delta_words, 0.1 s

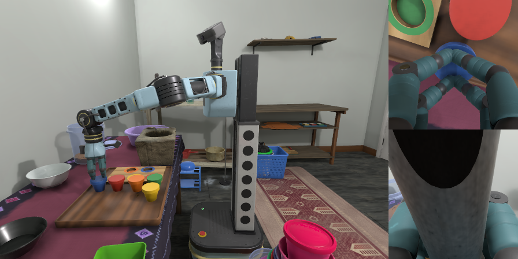R -332 29 1461, -96 5 -26, -26 0 96, 0, tips 19 12 115, 19 -17 84, -19 -20 80, -19 10 103. L -372 331 699, 0 100 0, 35 0 -94, 0, tips 18 3 130, 19 -6 130, -19 -3 130, -19 6 130. Base. Camera 1106, 0 22 97, 100 2 0

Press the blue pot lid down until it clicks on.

R left 3 up 2 near 4 tipaway 1 tipright 1t500512490i500496501m500497504r500508489 L right 26 up 12 near 3 tipaway 0t500473481i500539467m500539466r500460467 B500500500
